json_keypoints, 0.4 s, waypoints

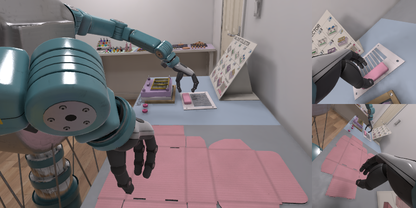R 432 -334 166, 0 0 -100, 34 94 0, 26, tips 15 26 124, 24 67 126, 6 67 125. L 527 406 61, 0 -1 -100, -100 -9 0, 47, tips 15 -16 124, 24 -78 125, 6 -78 125. Base. Camera 514 -613 418, -13 91 -39, 99 11 -6
{"right": {"points": [432.2, -334.0, 286.0, 424.1, -355.6, 166.0, 439.9, -312.3, 166.0], "thumb": [15.4, 26.4, 124.3], "index": [24.2, 67.5, 125.7], "middle": [6.3, 67.3, 125.1]}, "left": {"points": [526.9, 407.1, 180.9, 493.3, 403.5, 61.0, 560.1, 409.4, 60.8], "thumb": [15.1, -15.8, 124.3], "index": [23.7, -77.7, 125.1], "middle": [6.2, -78.1, 125.2]}, "base": [0.0, 0.0, 0.000]}

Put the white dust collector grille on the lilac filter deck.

{"right": {"points": [432.2, -333.8, 286.6, 424.1, -355.4, 166.6, 440.0, -312.0, 166.6], "thumb": [15.4, 26.5, 124.3], "index": [24.1, 67.5, 125.7], "middle": [6.2, 67.4, 125.0]}, "left": {"points": [527.8, 408.3, 145.2, 494.4, 404.7, 25.2, 561.5, 410.6, 25.3], "thumb": [15.1, -17.2, 124.3], "index": [23.7, -76.8, 125.1], "middle": [6.2, -76.6, 125.2]}}
